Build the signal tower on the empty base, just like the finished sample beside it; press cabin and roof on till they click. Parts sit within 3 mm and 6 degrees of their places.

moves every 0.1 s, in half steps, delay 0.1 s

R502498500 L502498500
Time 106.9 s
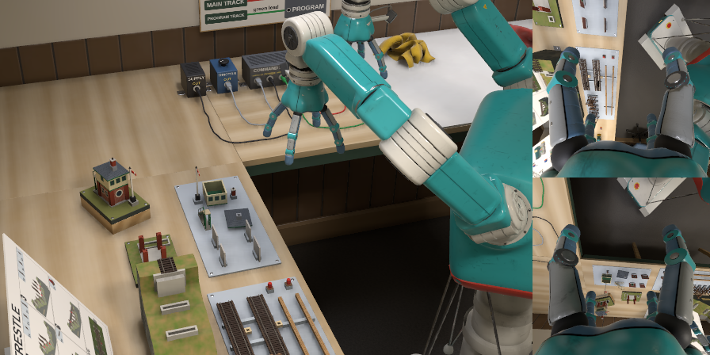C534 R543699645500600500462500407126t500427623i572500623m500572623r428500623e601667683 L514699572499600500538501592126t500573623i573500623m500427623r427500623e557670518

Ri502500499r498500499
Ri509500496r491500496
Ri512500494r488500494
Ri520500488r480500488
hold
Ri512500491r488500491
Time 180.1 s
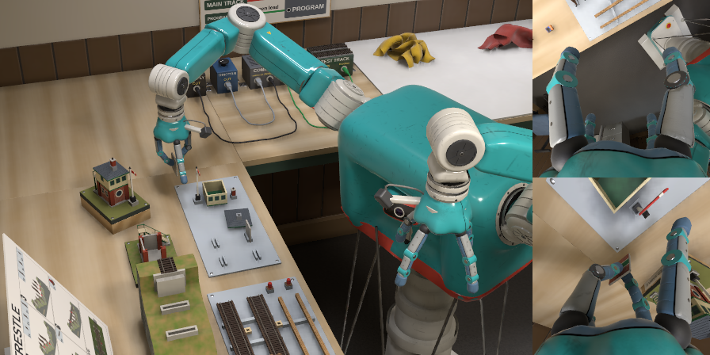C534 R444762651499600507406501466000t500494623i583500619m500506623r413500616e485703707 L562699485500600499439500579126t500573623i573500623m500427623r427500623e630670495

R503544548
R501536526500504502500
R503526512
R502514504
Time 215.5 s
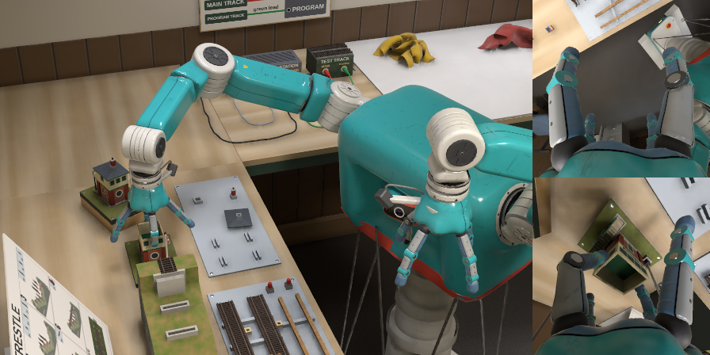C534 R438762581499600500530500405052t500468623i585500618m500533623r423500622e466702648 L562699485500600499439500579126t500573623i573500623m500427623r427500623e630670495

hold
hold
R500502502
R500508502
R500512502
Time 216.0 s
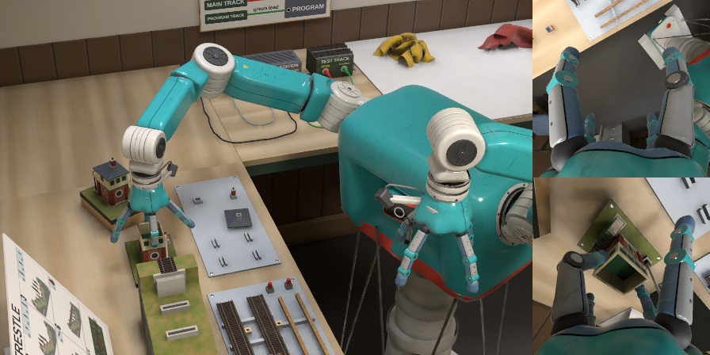C534 R438763581499600499530500405052t500469622i585500618m500533623r423500622e466702648 L562699485500600499439500579126t500573623i573500623m500427623r427500623e630670495

R500516500
R500520500
R500522502
R500524502
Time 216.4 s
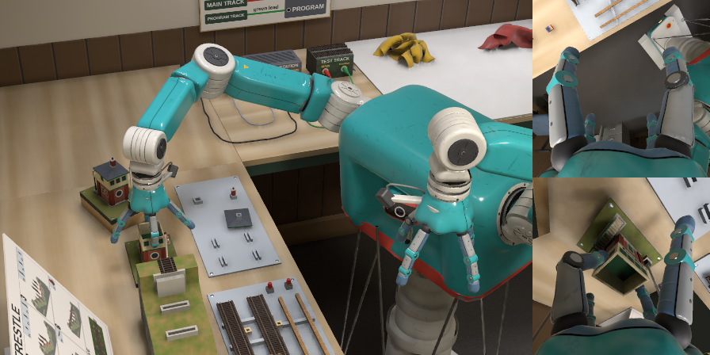C534 R438763581499600499530499405051t500468622i585500618m500533622r423500622e465702648 L562699485500600499439500579126t500573623i573500623m500427623r427500623e630670495

hold
R498524502
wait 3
R498514502t500513496m500481494
R500508502t500500501m500499500
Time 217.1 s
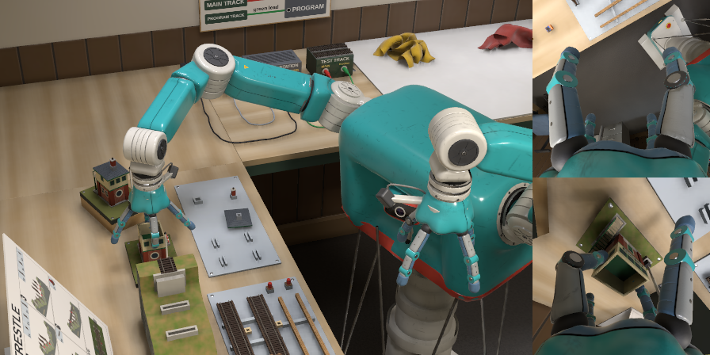C534 R438763581499600499530499405052t500468622i585500618m500533622r423500622e465703648 L562699485500600499439500579126t500573623i573500623m500427623r427500623e630670495

R500502502t500498500m500501500
R500496502t500497500m500502500
R500492502t500497499m500503500
R500488502t500492500i503500498m500508500r494500497
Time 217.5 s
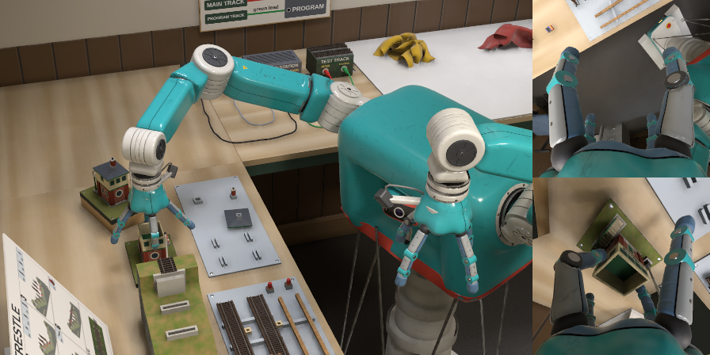C534 R438763581500600500530500405058t500465622i585500618m500536623r423500622e465703648 L562699485500600499439500579126t500573623i573500623m500427623r427500623e630670495

R500478502t500487501i505500496m500516500r488500493
R502466500t500488501m500513500r486500491
R502448500i509500493m500508500r487500491e510476497
R506434504m500502500r491500493
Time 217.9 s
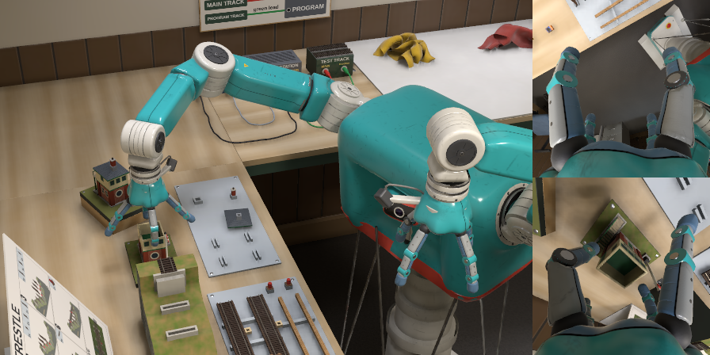C534 R438756581500600500530500405084t500452623i587500616m500550623r410500614e466700648 L562699485500600499439500579126t500573623i573500623m500427623r427500623e630670495

R527432521500502500500r494500495
R550446541502504500500t500499500i503500497
R571482558500506500500i502500498r498500498
R584520566500506500500i502500498e510486586
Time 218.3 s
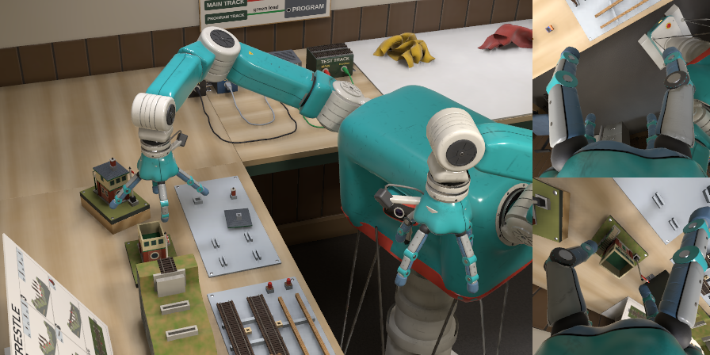C534 R447747589499600500527500404086t500451623i594500610m500550623r405500609e469694659 L562699485500600499439500579126t500573623i573500623m500427623r427500623e630670495

R588538572500506500500
R588540572500508498500
R588540572500508498500
R588542570500506498500
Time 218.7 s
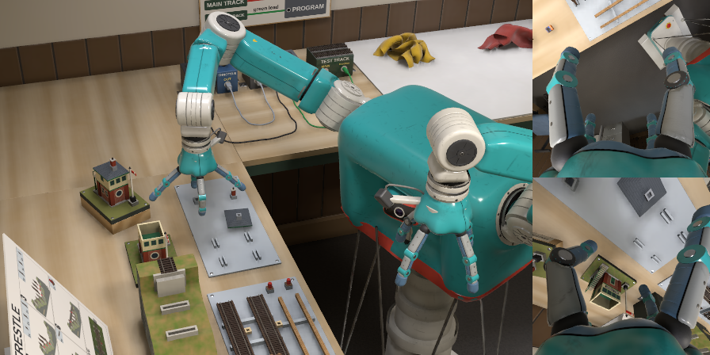C534 R466756604499600500522500402086t500450623i596500609m500550623r404500609e471694676 L562699485500600500439500579126t500573623i573500623m500427623r427500623e630670495

R581542564500504498500e517508557
R567546555502504500500
R548550538502504500500
R529550523
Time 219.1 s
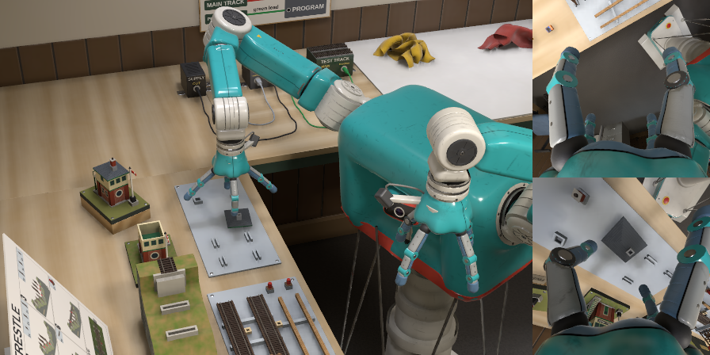C534 R480766616499600500519500402086t500450623i596500609m500550623r404500609e474697686 L562699485500600499439500579126t500573623i573500623m500427623r427500623e630670495

R513542511
R504530504
R502514500
hold
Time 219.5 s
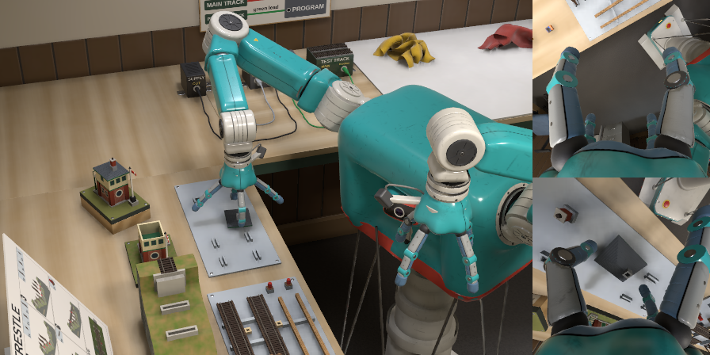C534 R482773617500600500518500402086t500450623i596500609m500550623r404500609e472699686 L562699485500600499439500579126t500573623i573500623m500427623r427500623e630670495

hold
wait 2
R500510502498502500500t500505500m500494500
R500520502
R502522502
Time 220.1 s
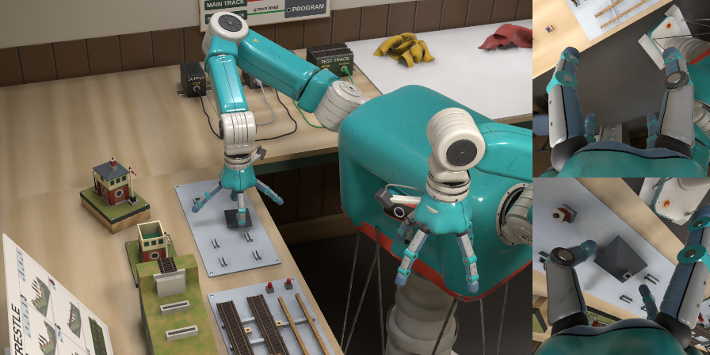C534 R482775617500600500517500402082t500453623i596500609m500548623r404500609e472700686 L562699485500600499439500579126t500573623i573500623m500427623r427500623e630670495

R502518502t500504500m500495500
R502510502t500504500m500495500
Rt500505500m500495500
Rt500505500m500495500
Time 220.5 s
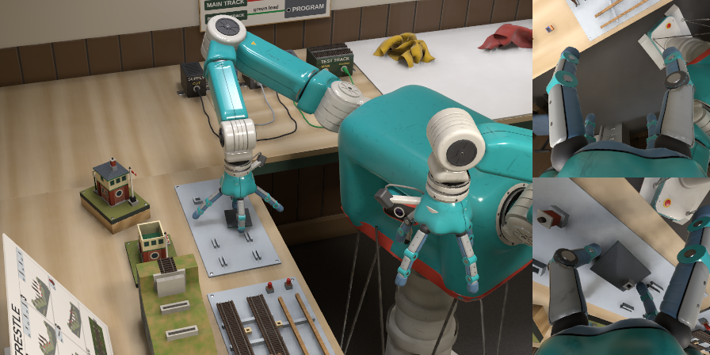C534 R482778617500600499517500402071t500458623i596500609m500542623r404500609e471701685 L562699485500600499439500579126t500573623i573500623m500427623r427500623e630670495

Rt500505500m500495500
Rt500505500m500495500
Rt500501500m500499500
Rt500503499i498500501m500494499r501500501
Rt500504499i495500504m500493499r504500503
R500494500i495500504r505500504
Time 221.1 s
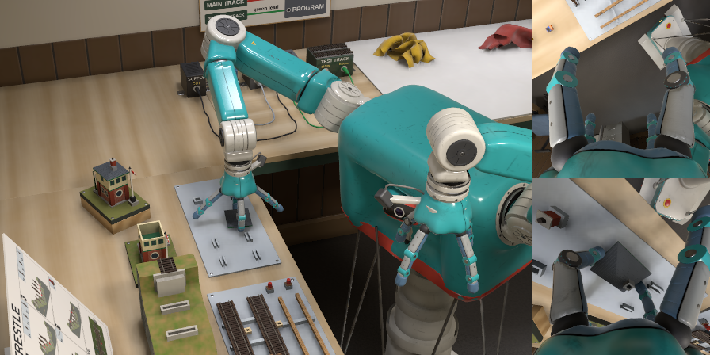C534 R482778617500600499517500402063t500462623i594500610m500538623r405500609e471701685 L562699485500600499439500579126t500573623i573500623m500427623r427500623e630670495

R498480498r505500504
R492462494i496500503r504500503
R475446479500498500500i496500503r504500503
R456438462500496500500i496500503r504500503e501476474
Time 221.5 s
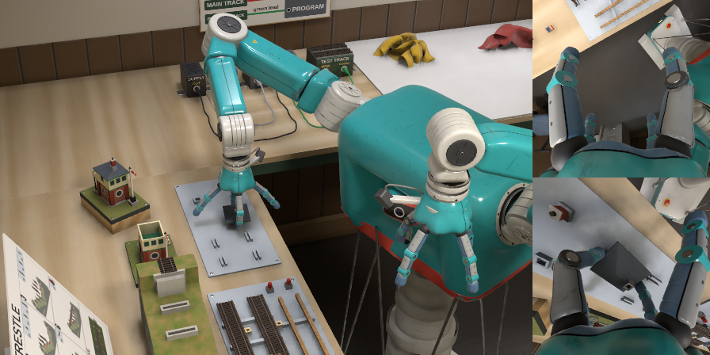C534 R479772615500600499518500402063t500462623i589500614m500538623r410500613e472699685 L562699485500600499439500579126t500573623i573500623m500427623r427500623e630670495

R435442447500494500500i496500503
R423448438500492500500i496500503r504500503
R418452434500492500500
R418454432500492500500
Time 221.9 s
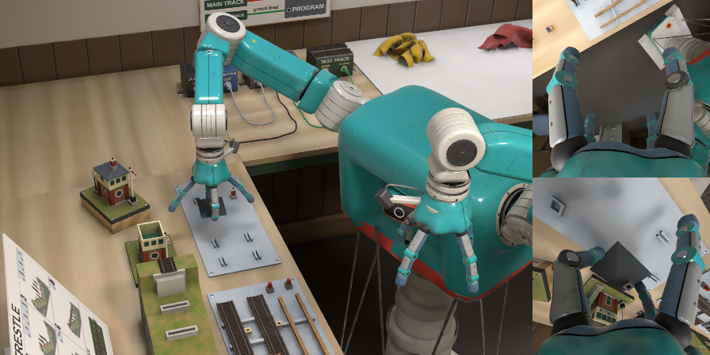C534 R463760602500600500523500403063t500462623i585500617m500538623r414500617e470696674 L562699485500600499439500579126t500573623i573500623m500427623r427500623e630670495

R420454434500492500500e490492428
R421456436498492502500e492494424
R427462442498494502500e494500428
R435474449500494502500e494508430
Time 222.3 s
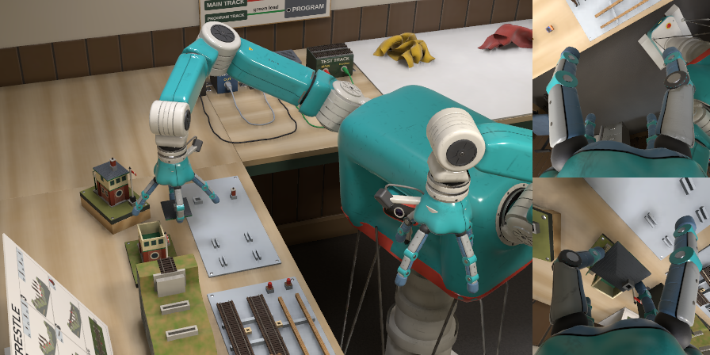C534 R447752588501600499529499404063t500462623i584500617m500538623r415500617e468695658 L562699485500600499439500579126t500573623i573500623m500427623r427500623e630670495

R448496459500496502500e495516442
R462516472e496516458
R479524485
R492518494
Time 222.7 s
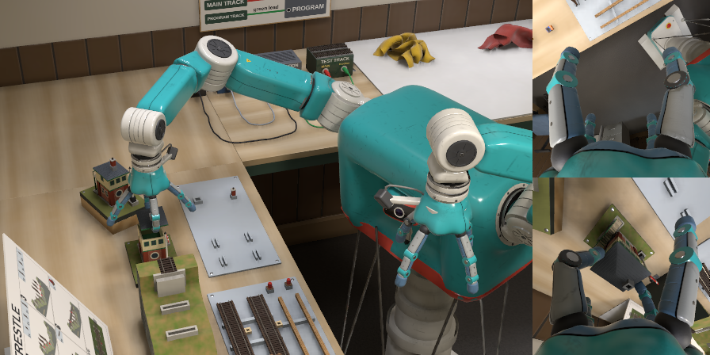C534 R438754581500600500531500405063t500462623i584500617m500538623r415500617e467698648 L562699485500600499439500579126t500573623i573500623m500427623r427500623e630670495

R500510500
hold
hold
hold
hold
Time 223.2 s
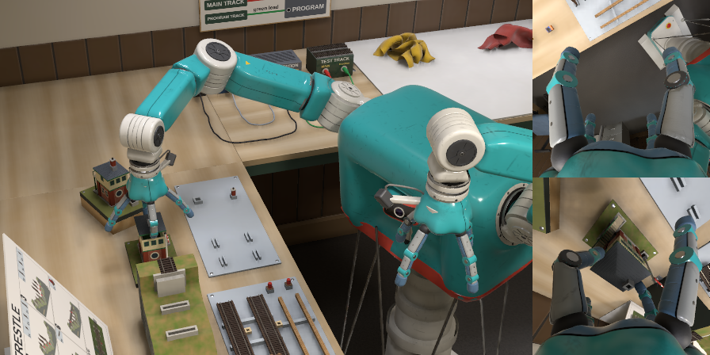C534 R438756581500600500530500405063t500462623i584500617m500538623r415500617e467699648 L562699485500600499439500579126t500573623i573500623m500427623r427500623e630670495

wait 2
R502498500498498500500
R502502500498498502500
R502504500498498502500
R502504500
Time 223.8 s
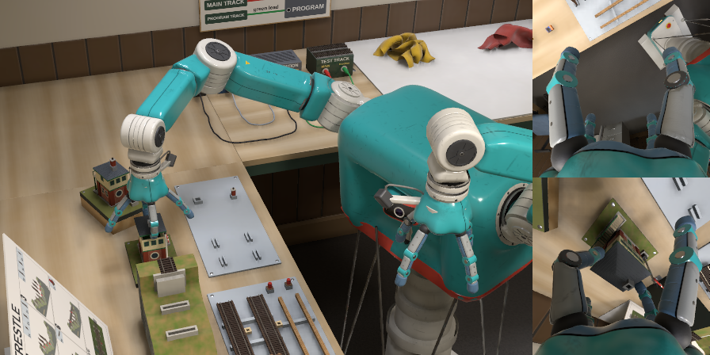C534 R438757581499600498532499405063t500462623i584500617m500538623r415500617e467699649 L562699485500600499439500579126t500573623i573500623m500427623r427500623e630670495

R502504502
R502504502
R500504502
R502506500
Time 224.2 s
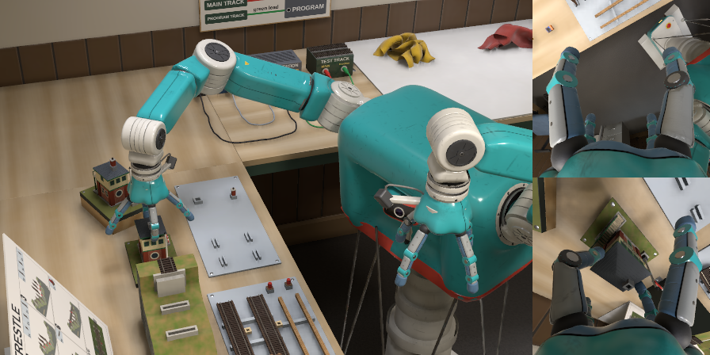C534 R438758581499600498532499405063t500462623i584500617m500538623r415500617e466700649 L562699485500600499439500579126t500573623i573500623m500427623r427500623e630670495

R502504500
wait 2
Rt500502500m500497500
R500496502t500499500m500499500
R500494502t500498500m500501500
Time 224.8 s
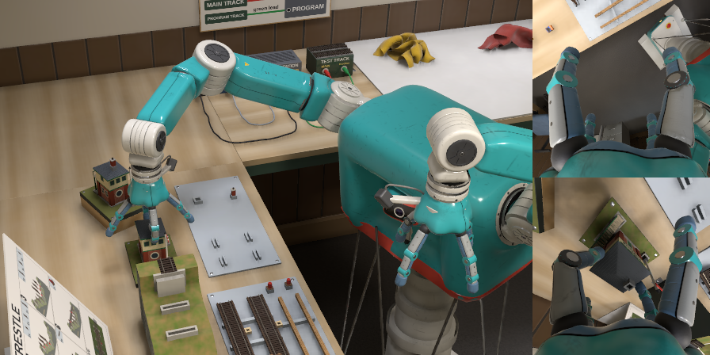C534 R438759581499600498532499405063t500462623i584500617m500538623r415500617e466700649 L562699485500600499439500579126t500573623i573500623m500427623r427500623e630670495

R500492502t500497500m500503500
R502480500502502500500t500497500m500504500
R502472500504502498500m500503500
R502478500i503500498r497500498
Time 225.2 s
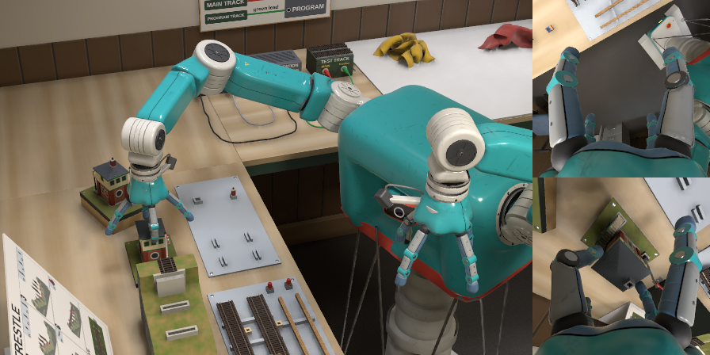C534 R438757581499600499531500405069t500459623i584500617m500541623r415500617e467699648 L562699485500600499439500579126t500573623i573500623m500427623r427500623e630670495

R502490502t500499500i507500495r493500495
Ri509500493r491500493
Ri508500494r492500494
Rt500504500i507500495m500496500r494500495
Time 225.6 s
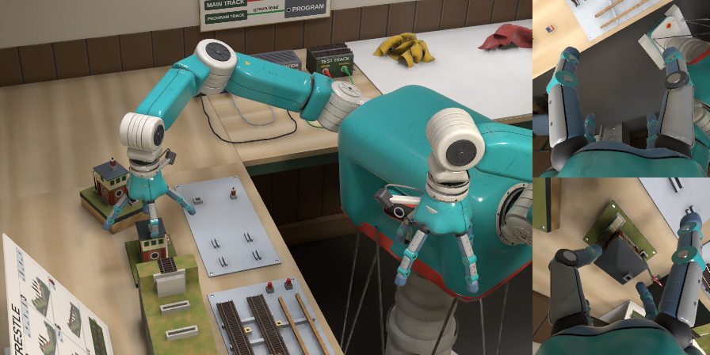C534 R438755581500600500531500405071t500458623i591500613m500542623r409500613e467699648 L562699485500600499439500579126t500573623i573500623m500427623r427500623e630670495

R500496500t500512500m500488500r496500497
R500494502t500512500m500488500
R502496502t500504499m500495499
Rt500516495i499500501m500477492r502500502
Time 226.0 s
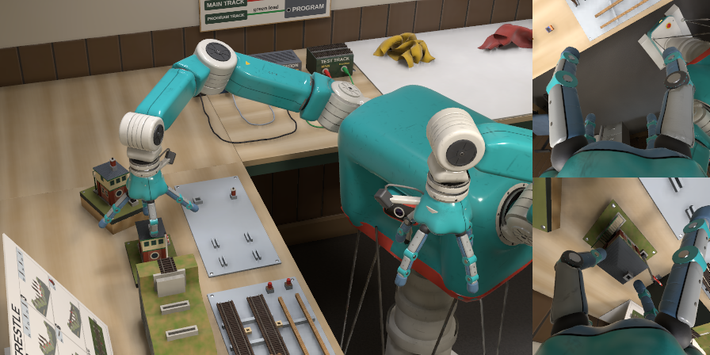C534 R438755581500600500531500405051t500468623i595500610m500533623r403500608e467699648 L562699485500600499439500579126t500573623i573500623m500427623r427500623e630670495

R502500500t500503499i501500499m500496499r501500500
Rt500515495i499500500m500479492r502500501
R500502502t500495502i502500498m500506503r499500499
Ri503500497m500507503r497500497
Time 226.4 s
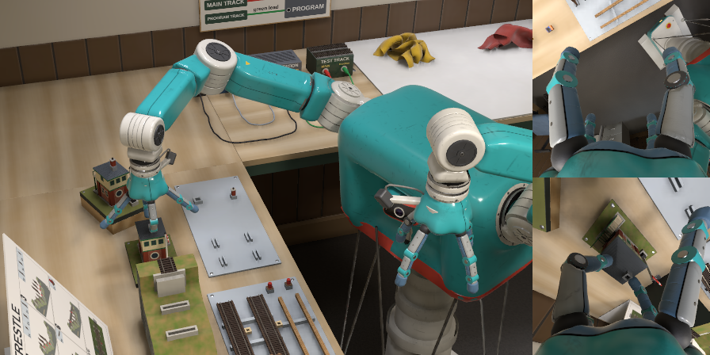C534 R438755581500600500531500405030t500479620i593500611m500522620r407500612e467699647 L562699485500600499439500579126t500573623i573500623m500427623r427500623e630670495

R500506504i502500498m500510504r497500497
R500508502t500497502i502500498m500505502r497500497
R502510502t500499501m500501500
R502512502i502500498m500499500
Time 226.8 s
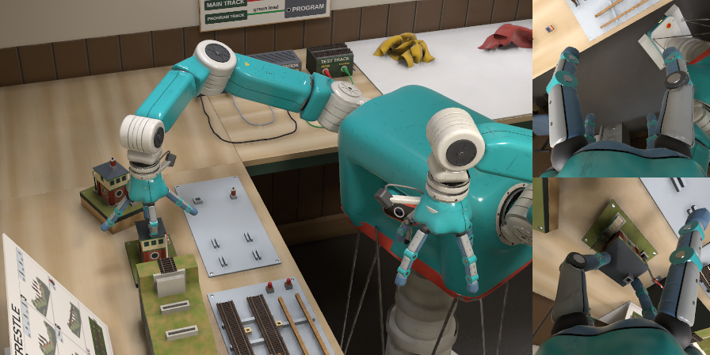C534 R438757581500600500531500405046t500471623i592500612m500530623r407500612e466700648 L562699485500600499439500579126t500573623i573500623m500427623r427500623e630670495

R502514502
R500518502i502500498m500498500
R500520502t500501500i505500496
R500522502t500506498i504500497m500492498r497500498
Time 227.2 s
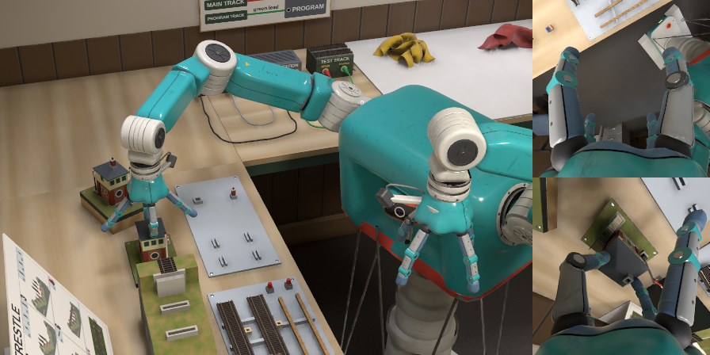C534 R438757581499600499531499405046t500471623i592500613m500530623r407500612e466700648 L562699485500600499439500579126t500573623i573500623m500427623r427500623e630670495

Rt500511497i501500499m500485496r500500499
Rt500516494i497500502m500477491r503500502
Rt500521491i494500504m500471487r505500504
Ri495500504r505500504
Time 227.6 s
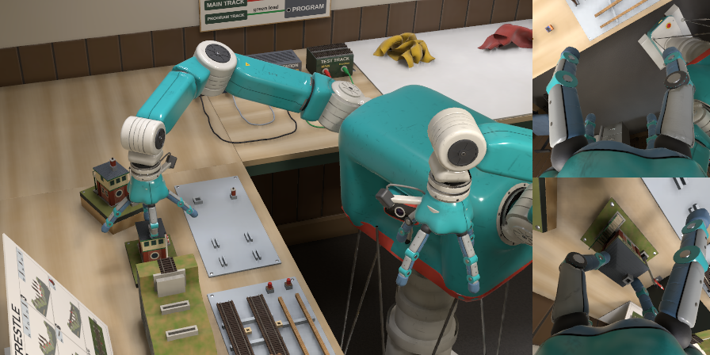C534 R438757581499600499531500405045t500471622i590500613m500529622r409500613e466700648 L562699485500600499439500579126t500573623i573500623m500427623r427500623e630670495

R500518504i496500503r505500503
R500510504t500514495i500500501m500481493r501500500
R500502504t500502500i505500496m500496500r495500496
R500494504t500493503i508500493m500507503r491500493
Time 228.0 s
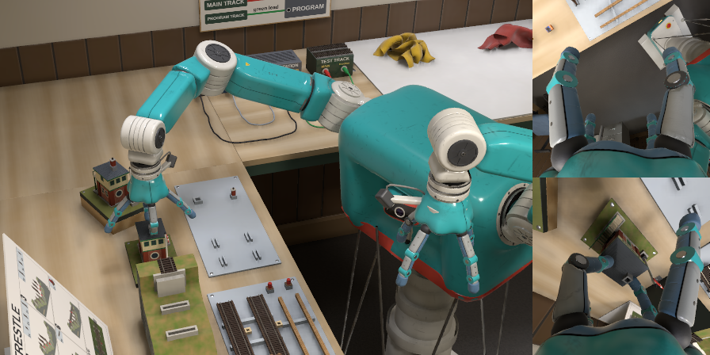C534 R438757581500600500531500405032t500478620i589500615m500523620r412500614e466700648 L562699485500600500439500579126t500573623i573500623m500427623r427500623e630670495

R500486504t500490503i507500494m500509503r492500494
R500474504m500509502
R504466504t500496501m500505501e508480502
R515470519m500501500
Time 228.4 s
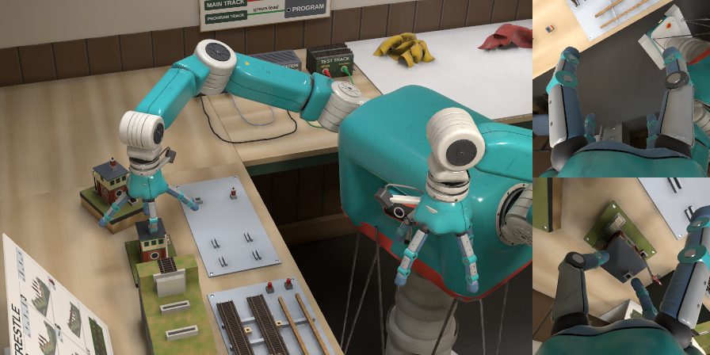C534 R438753581500600500531500405050t500468623i595500609m500532623r404500608e467698648 L562699485500600499439500579126t500573623i573500623m500427623r427500623e630670495

R530478542
R548494570t500501500
R561508587
R567516595e516496609
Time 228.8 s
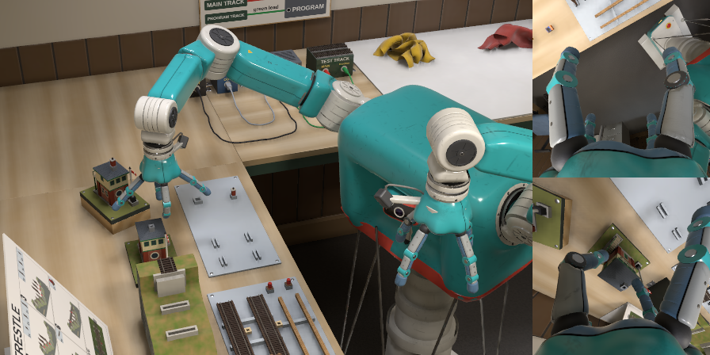C534 R447751595500600500531500405050t500469624i596500609m500532623r404500608e468695664 L562699485500600500439500579126t500573623i573500623m500427623r427500623e630670495

R569518599e524498607
R569518599
R569518599
R569518599
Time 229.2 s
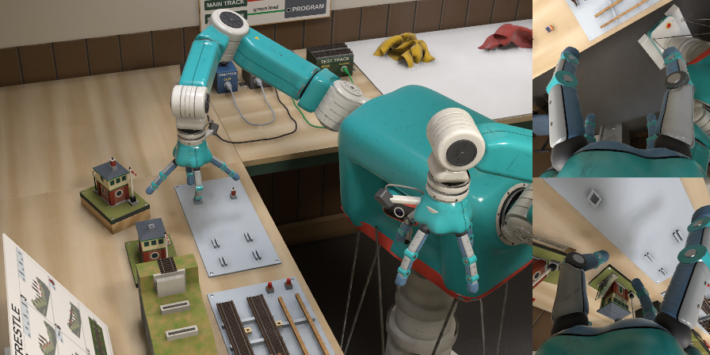C534 R462756616500600500531500405049t500469624i596500609m500532623r404500608e474697687 L562699485500600500439500579126t500573623i573500623m500427623r427500623e630670495

R569520597
R563524589
R552530575
R539540556
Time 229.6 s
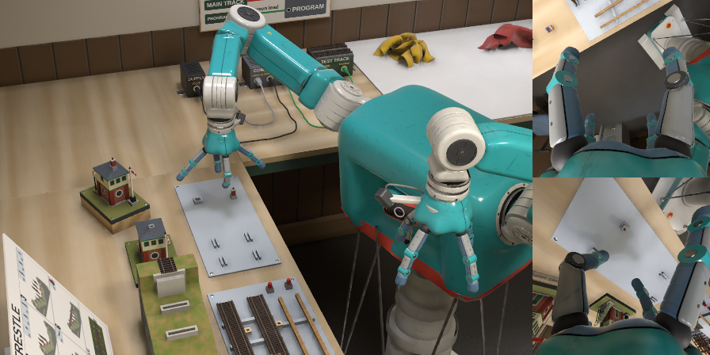C534 R475762635500600500531500405049t500469624i596500609m500532623r404500608e484703706 L562699485500600499439500579126t500573623i573500623m500427623r427500623e630670495

R526544537
R515538519
R507528510
R502514504
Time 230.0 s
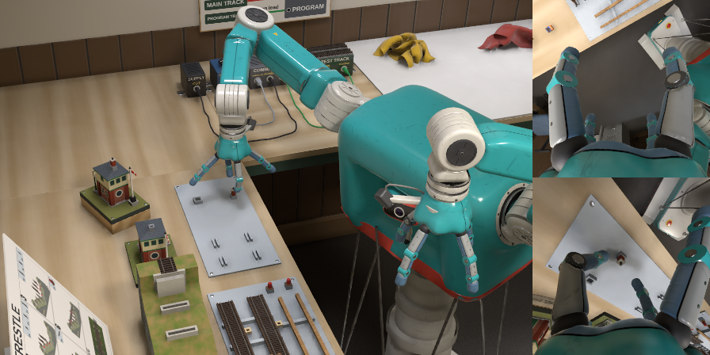C534 R478770640500600500531500405049t500469624i596500609m500532623r404500608e488705711 L562699485500600499439500579126t500573623i573500623m500427623r427500623e630670495

hold
hold
R500498500
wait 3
R500502500t500506500m500495500
R500508498
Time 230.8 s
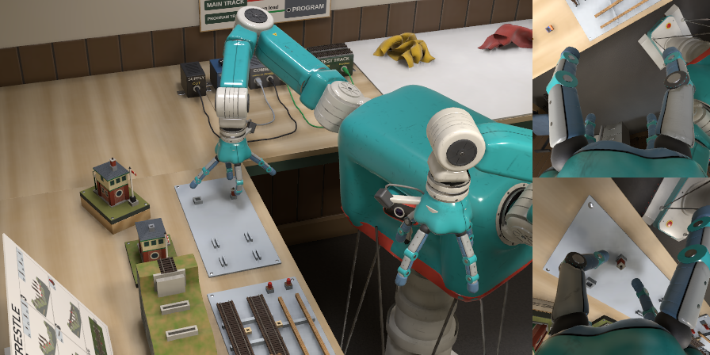C534 R478771640500600500531500405049t500469624i596500609m500532623r404500608e487705711 L562699485500600499439500579126t500573623i573500623m500427623r427500623e630670495

R500510500t500506500m500495500
R500510500498502500500t500506500m500495500
R500510500t500506500m500495500
R500510500t500506500m500495500
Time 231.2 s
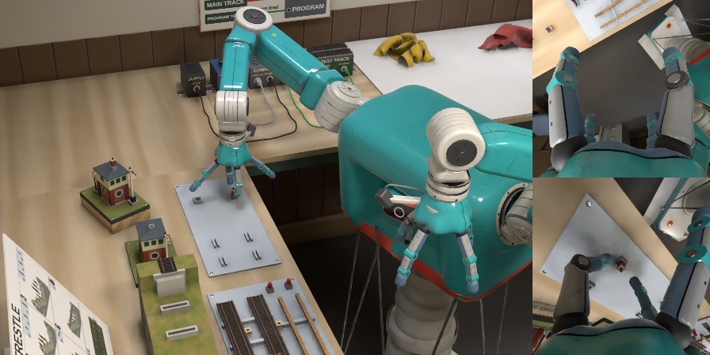C534 R478774640500600499530499405035t500477624i596500609m500526623r404500608e487706711 L562699485500600499439500579126t500573623i573500623m500427623r427500623e630670495

R502508500t500506500m500495500
R502508502t500506500m500495500
Rt500506500m500495500
Rt500506500m500495500
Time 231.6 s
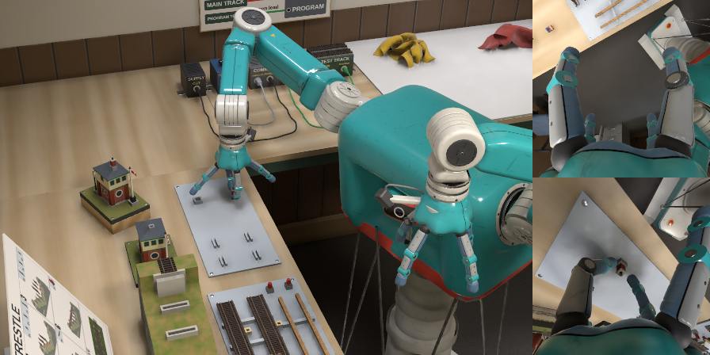C534 R478776640500600499530499405022t500484624i596500609m500520623r404500608e487706710 L562699485500600499439500579126t500573623i573500623m500427623r427500623e630670495

R500498500t500506500m500495500
Rt500506500m500495500
Rt500506500m500495500
Rt500506499m500495500
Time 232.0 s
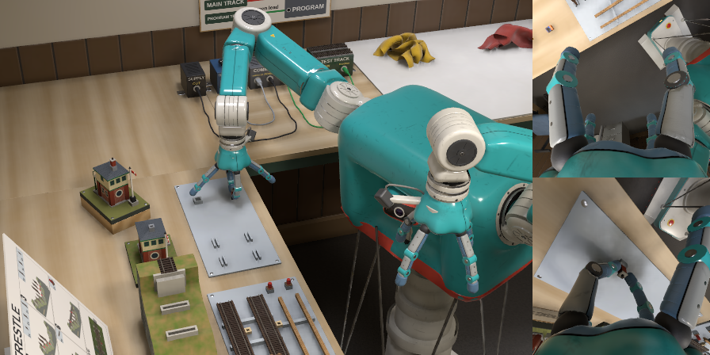C534 R478776640500600499530499405010t500492624i596500609m500515623r404500608e487706710 L562699485500600499439500579126t500573623i573500623m500427623r427500623e630670495

Rt500501499m500494500
Rt500504497m500495497
Rt500508496i497500502m500490494r503500503
Rt500512493i495500504m500486491r505500504
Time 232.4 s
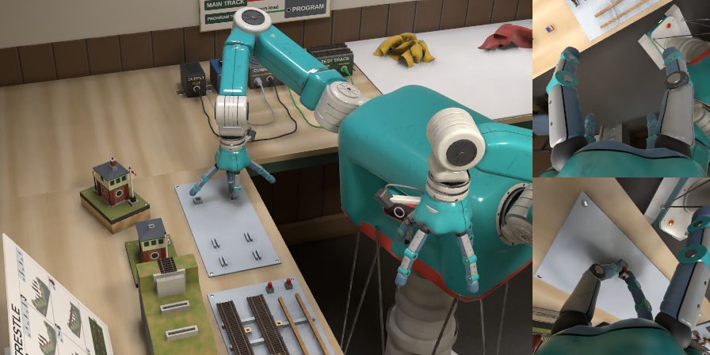C534 R478776640500600499530499405006t500493623i596500609m500512624r404500608e487706710 L562699485500600499439500579126t500573623i573500623m500427623r427500623e630670495

R502496500i495500504r505500504
R502486500i495500504m500486492r505500504
R500472498i495500504r505500504
R493456488i494500504r505500504
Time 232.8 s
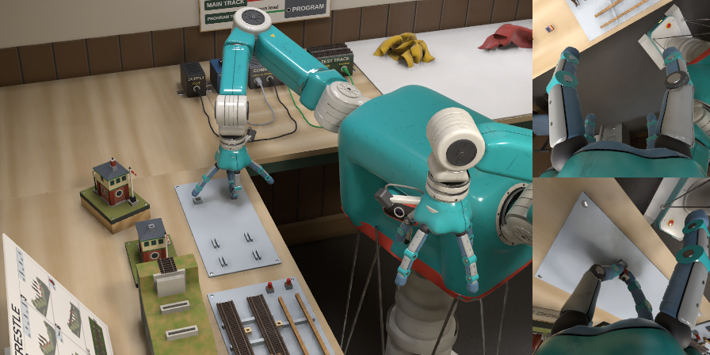C534 R478774640500600499530499405003t500495623i590500613m500511623r409500613e487706710 L562699485500600499439500579126t500573623i573500623m500427623r427500623e630670495

R485442475i494500504r506500504
R465444446i494500504r506500504
R448454421i494500503r505500503e450464421
R439464403i494500503r505500503
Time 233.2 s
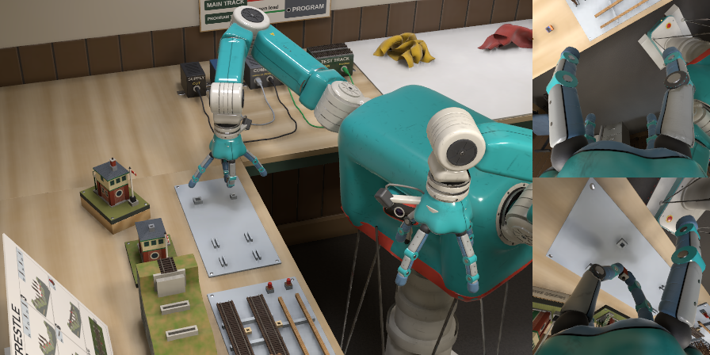C534 R473764631500600499530499405004t500495623i583500618m500512623r416500618e480701700 L562699485500600499439500579126t500573623i573500623m500427623r427500623e630670495

R437466399i494500503
R439470401
R437470401t500510495i496500502r502500501
R437470399e474486393
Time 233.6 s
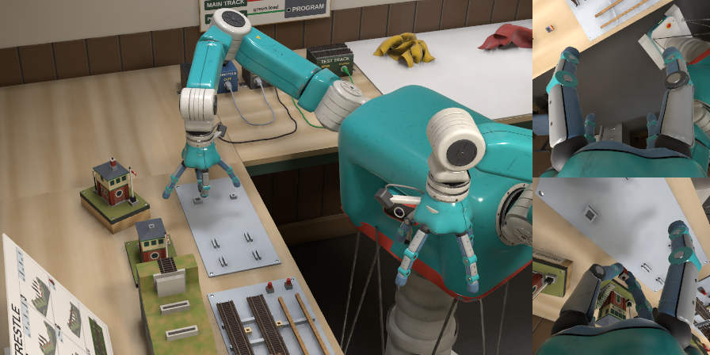C534 R459757609501600500530499405004t500495623i577500621m500512623r419500620e471696678 L562699485500600499439500579126t500573623i573500623m500427623r427500623e630670495

R439470401e482488393
R443472409t500510494r502500501
R450476423
R459478436
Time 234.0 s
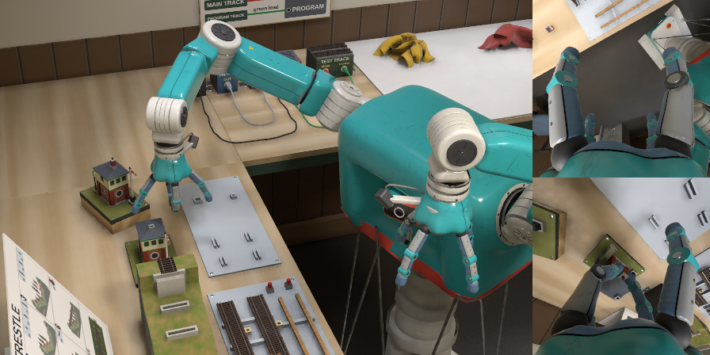C534 R446752589501600500530499405004t500495623i575500622m500512623r421500621e468695656 L562699485500600499439500579126t500573623i573500623m500427623r427500623e630670495

R467482450
R478490465
R485498479
R493500490
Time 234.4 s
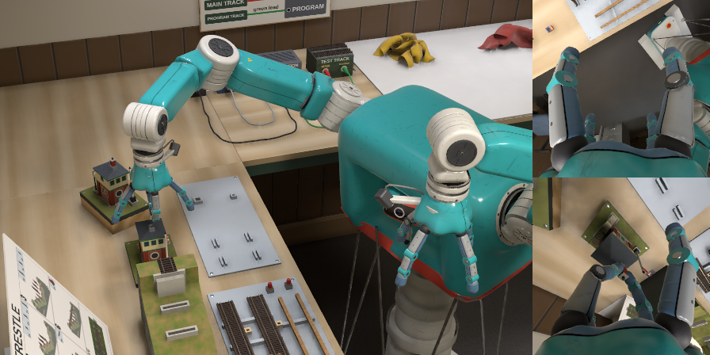C534 R440749579500600499530499405004t500495623i575500622m500512623r422500621e468697645 L562699485500600499439500579126t500573623i573500623m500427623r427500623e630670495

hold
hold
hold
hold
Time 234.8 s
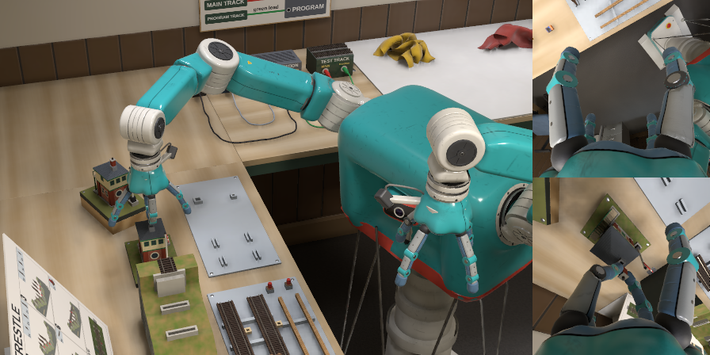C534 R439749578500600499530499405004t500495623i575500622m500512623r422500621e468697645 L562699485500600499439500579126t500573623i573500623m500427623r427500623e630670495

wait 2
R500498502
R500500502500498498500
R498500504498500498500
R500502506498500498500
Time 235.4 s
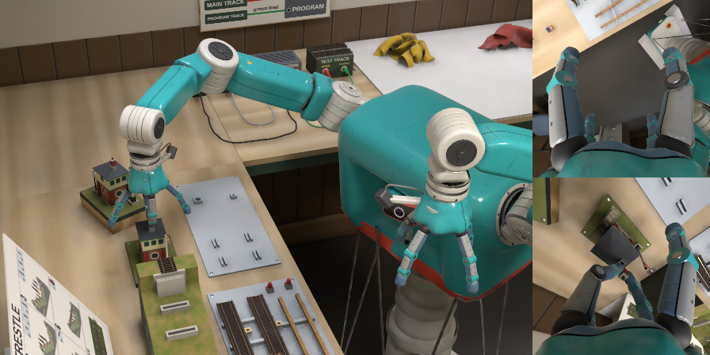C534 R439750578501600499531499405004t500495623i575500622m500512623r422500621e468698645 L562699485500600499439500579126t500573623i573500623m500427623r427500623e630670495

R500502506
R500504502
R500504500
R502504500
